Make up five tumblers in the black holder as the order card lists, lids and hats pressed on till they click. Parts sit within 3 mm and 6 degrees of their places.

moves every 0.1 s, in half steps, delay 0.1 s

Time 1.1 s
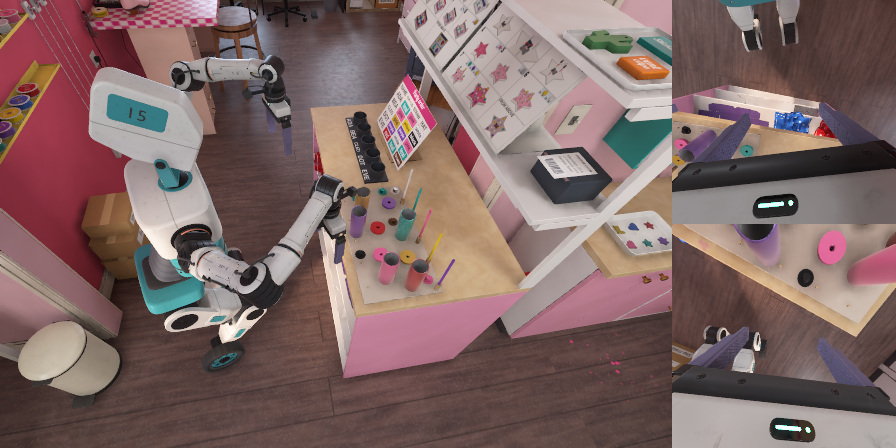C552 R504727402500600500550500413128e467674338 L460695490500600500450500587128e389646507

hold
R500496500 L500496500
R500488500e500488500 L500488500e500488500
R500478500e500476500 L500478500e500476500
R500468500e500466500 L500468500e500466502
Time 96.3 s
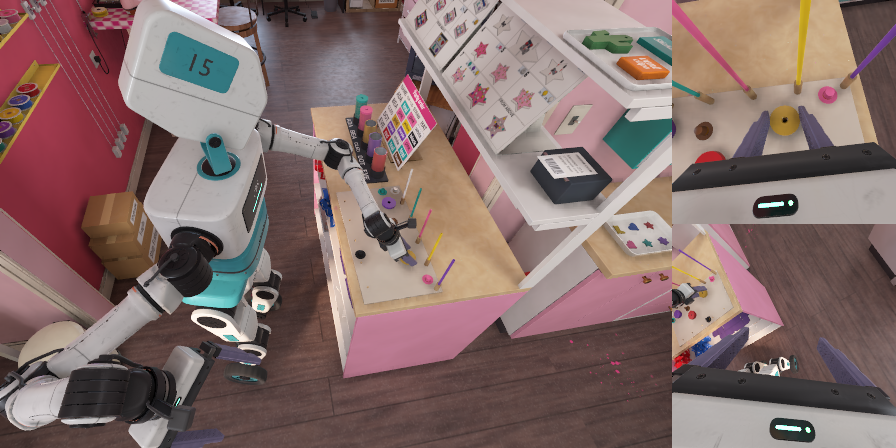C552 R465673281544589515460534415128e380663279 L578747407556582512522500402054e511687468

L500500500500500500490
L499498502500500500490
L498486508
L497474521
L492464546500498500500
L485456570
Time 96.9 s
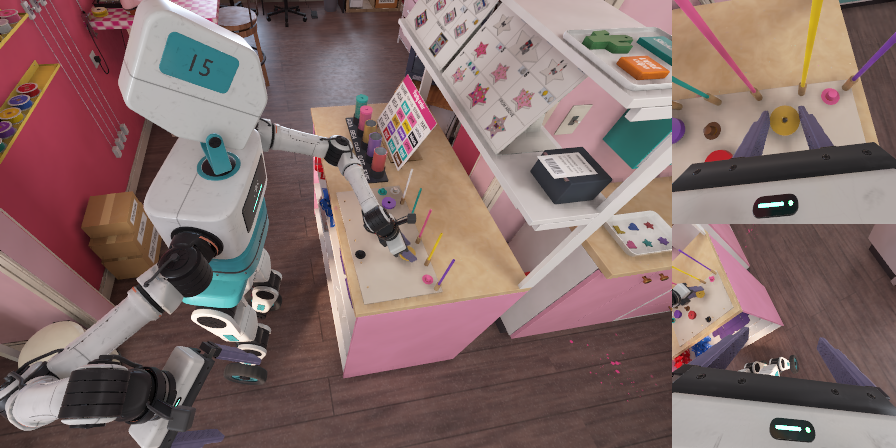C552 R465673281544589515460534415128e380663279 L577743410556582512522499402054e511686470

L482456587500496500500e489474579
L480460595502494501500e481472584
L479462599502492501500
L478464601502490501500
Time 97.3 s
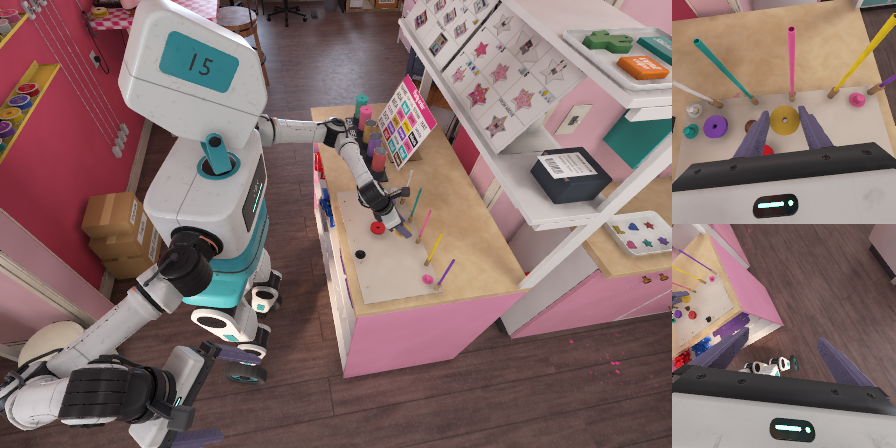C552 R465673281544589515460534415128e380663279 L573733430556582514525499403054e508681488

L478466601501488503500
L478466601499486502500
L477468603500482500500
L477468603502478501500
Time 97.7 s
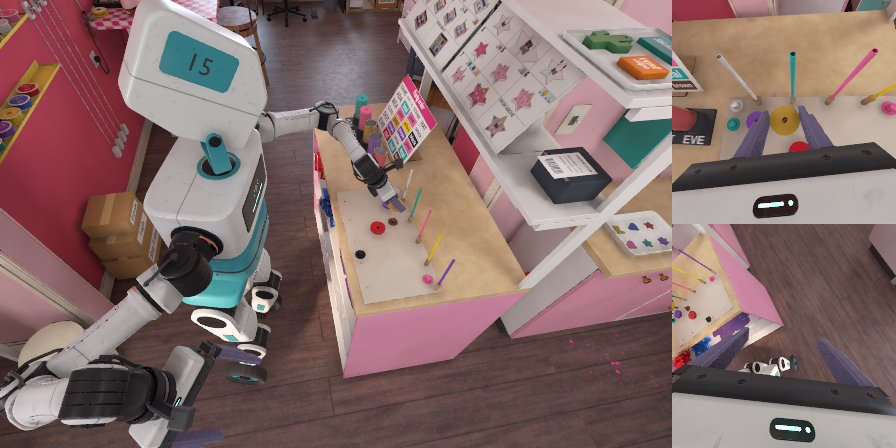C552 R465673281544589515460534415128e380663279 L568725452554582519535499406054e499677505

L477466603502474501500
L477466603502474501500
L478464601502476501500
L479462599500478500500
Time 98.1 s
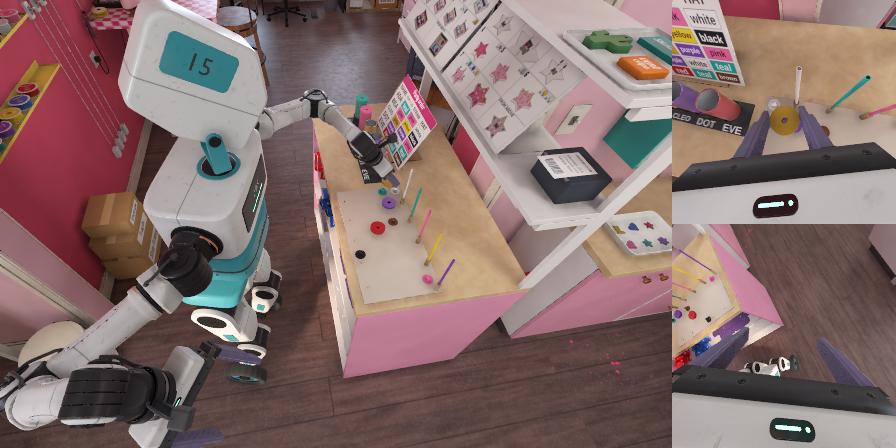C552 R465673281544589515460534415128e380663279 L562718475550582529551500414054e490673517

L480466602500480500500e446474545
L482472603502484501500e443476543
L482478603502486501500e440482539
L483484606500488500500
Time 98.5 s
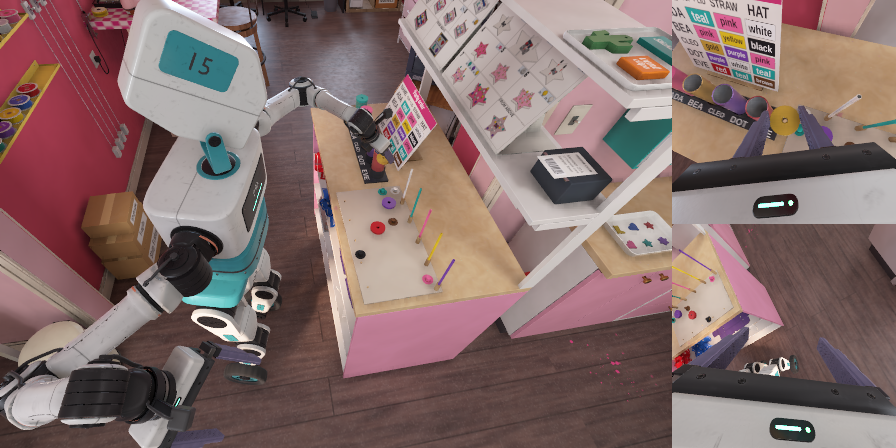C552 R465673281544589515460534415128e380663279 L557711498545582536563500422054e478668527

L483490606500488500500
L483494606500488500500
L483498606503490499500
L485500602503490499500
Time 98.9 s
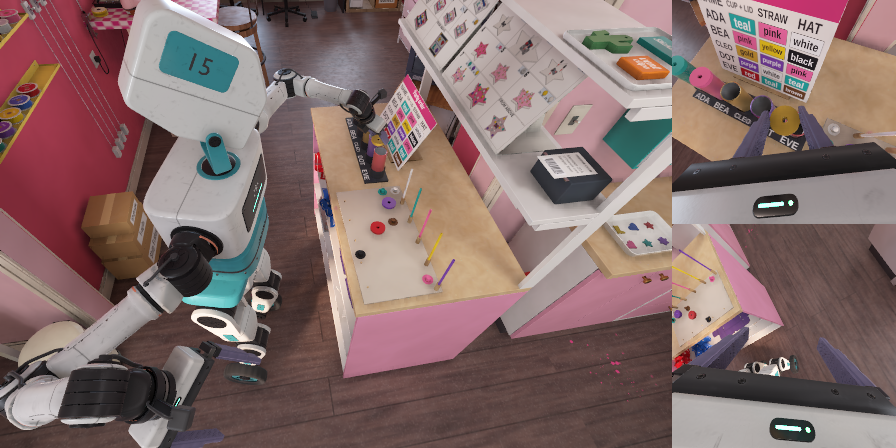C552 R465673281544589515460534415128e380663279 L553709522542582540569500428054e464665533

L485502589500492500500
L489502567500494500500
L494500538
L498500511
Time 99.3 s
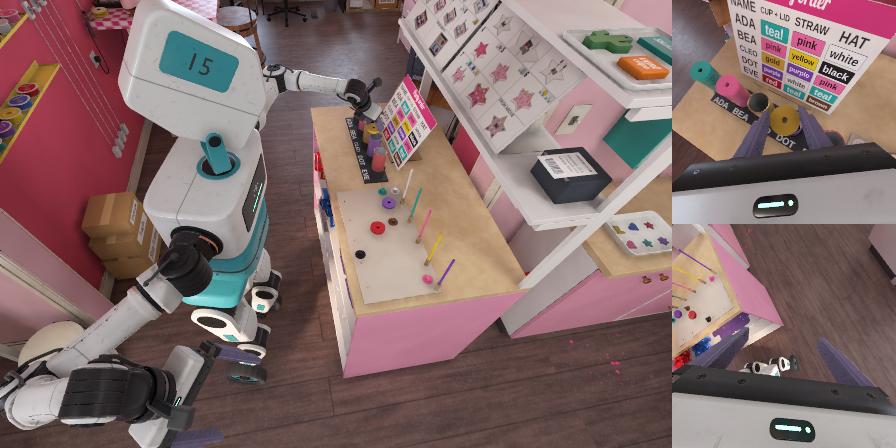C552 R465673281544589515460534415128e380663279 L550709539539582542573500432054e454662536

hold
hold
hold
hold
L499504534
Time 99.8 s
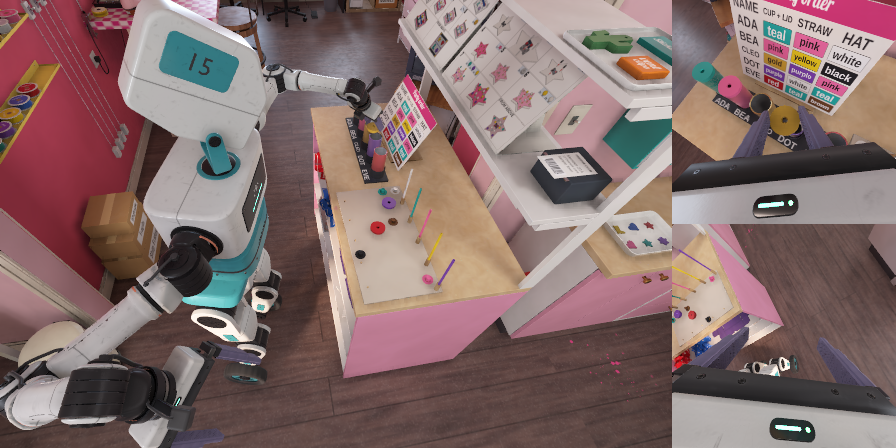C552 R465673281544589515460534415128e380663279 L550709539539582542573500432054e453662536

L500508567
L500510576
L498510566
L498508547
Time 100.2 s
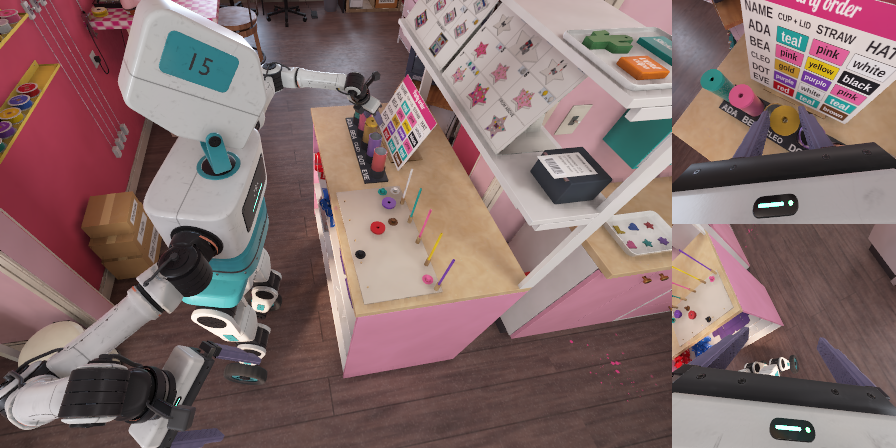C552 R465673281544589515460534415128e380663279 L550711553539582542573500432054e450661537

L499508530
L499514513
L500520504
L499522502
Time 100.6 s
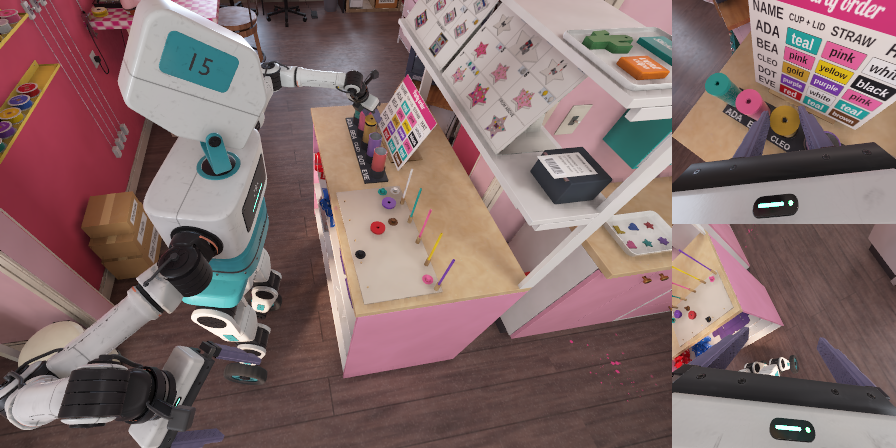C552 R465673281544589515460534415128e380663279 L550714558539582542573500432054e448661537

L500522500
L500514500
hold
hold
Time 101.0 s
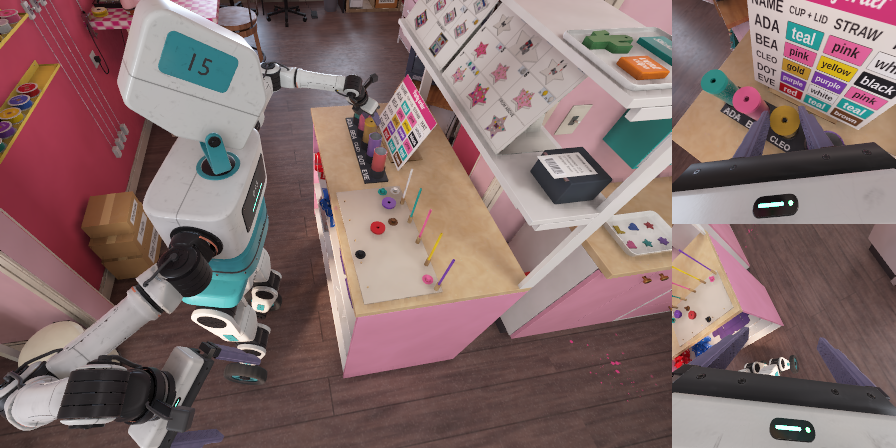C552 R465673281544589515460534415128e380663279 L550716558540581543573500432054e448661537

L500514500
L500520500
L500526500
L500530500
hold
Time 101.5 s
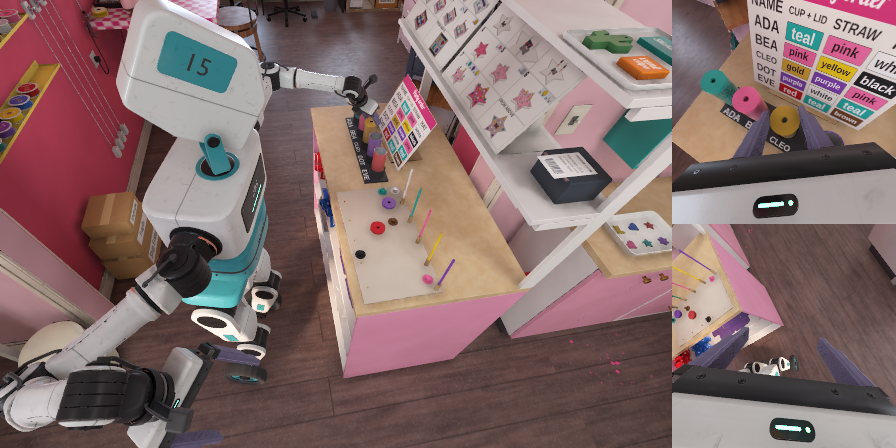C552 R464673281544589515460535415128e380663279 L550717558541580543573500432054e448661537

hold
L500516500
L500504500497500505520
L500502500
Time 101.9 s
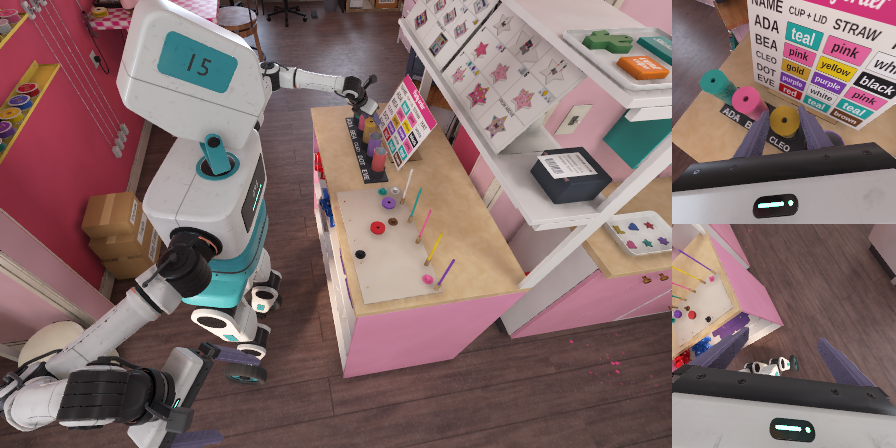C552 R465673281544589515460534415128e380663279 L550717558541581543573499432054e448661537

hold
hold
hold
hold
L499494497
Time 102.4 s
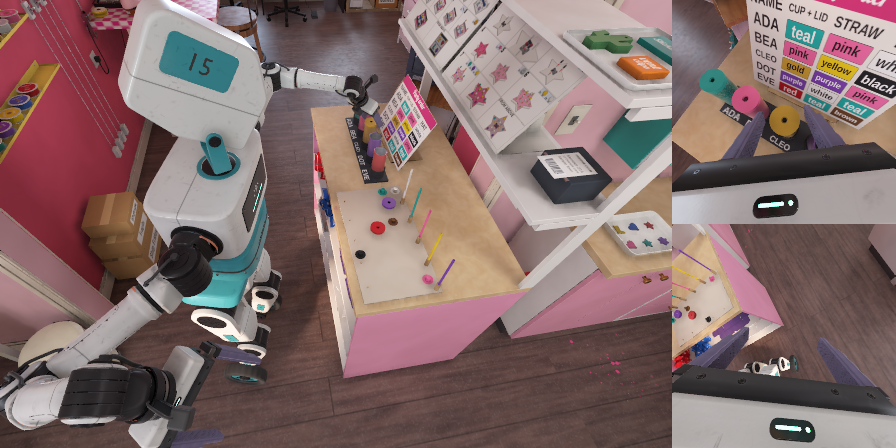C552 R465673281544589515460534415128e380663279 L550717558540582542573500432074e448661537

L492474486500504500500
L488452470500508500500
L490446446500518500500
L500454421500526500500
